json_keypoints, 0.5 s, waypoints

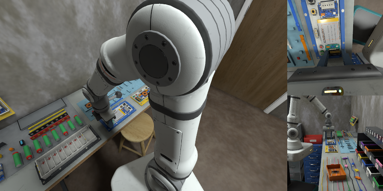R 357 163 22, 0 0 -100, -92 -39 0, 40. Camera -3 120 557, 63 -26 -73, -38 -92 0
{"arm": {"points": [356.9, 162.8, 142.3, 384.5, 174.4, 22.4, 329.7, 151.3, 22.3]}}

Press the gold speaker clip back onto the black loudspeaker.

{"arm": {"points": [357.5, 163.4, 152.3, 382.7, 173.6, 32.2, 331.5, 152.1, 32.4]}}
